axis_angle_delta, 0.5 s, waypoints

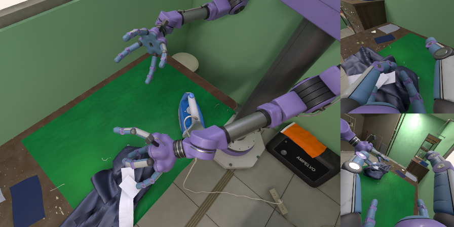R 674 -249 258, 79 61 -7, 56 -76 -31, 195, tips 0 -110 179, 109 0 179, 0 109 179, -109 0 179. L 855 64 143, 79 -40 -47, -2 -78 62, 195, tips 0 110 179, 15 0 179, 0 -110 179, -22 0 179. Camera 871 309 810, -30 -44 -85, -88 48 6

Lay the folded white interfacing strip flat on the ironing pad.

right position: 0.0 0.0 0.0
left position: -0.5 2.7 0.4; rotation: 0.83 -0.06 -0.55 11.4; thumb: 0.0 0.0 0.0; index: 0.0 0.0 0.0; ring: 0.0 0.0 0.0
